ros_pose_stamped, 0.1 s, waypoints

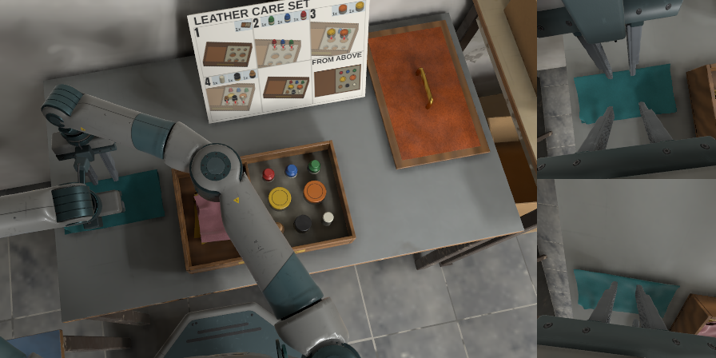R 586 196 49, -28 -1 -96, 4 -100 0, 38. L 500 192 61, 21 1 -98, 4 -100 0, 53. Base. Camera 145 -124 1264, 29 -6 -95, -17 -99 1
right_pose: {position: {x: 0.5865, y: 0.1961, z: 0.0486}, orientation: {x: 0.990, y: 0.019, z: -0.142, w: 0.003}}
right_gripper: {position: 0.0384}
left_pose: {position: {x: 0.4997, y: 0.1920, z: 0.0612}, orientation: {x: -0.994, y: -0.018, z: -0.105, w: 0.001}}
left_gripper: {position: 0.0534}
base: {forward: 0.0000, left: 0.0000, turn_left: 0.000}

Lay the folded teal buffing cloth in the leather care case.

right_pose: {position: {x: 0.5842, y: 0.1965, z: 0.0242}, orientation: {x: 0.990, y: 0.010, z: -0.142, w: 0.007}}
left_pose: {position: {x: 0.4997, y: 0.1929, z: 0.0617}, orientation: {x: -0.994, y: -0.018, z: -0.105, w: 0.001}}
base: {forward: -0.0003, left: -0.0004, turn_left: 0.000}
